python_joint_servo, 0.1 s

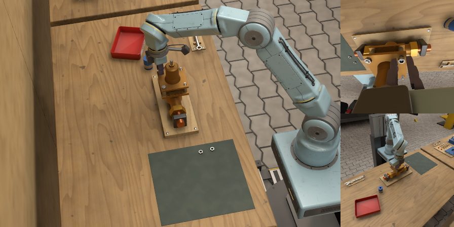R joints 36 33 12 74 -33 90 -58, 556 -279 160, -3 2 -100, 12 -99 -2, 18. Torso joints 427. Base. Camera 693 1013 1480, -8 -64 -77, -98 18 -5
arm.servo_j([0.637, 0.583, 0.210, 1.285, -0.577, 1.568, -1.008])
arm.gripper.move(0.018)
torso.move(0.427)
base.move(0.000, 0.000, 0.000)

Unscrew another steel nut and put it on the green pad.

arm.servo_j([0.574, 0.578, 0.112, 1.284, -0.518, 1.546, -0.615])
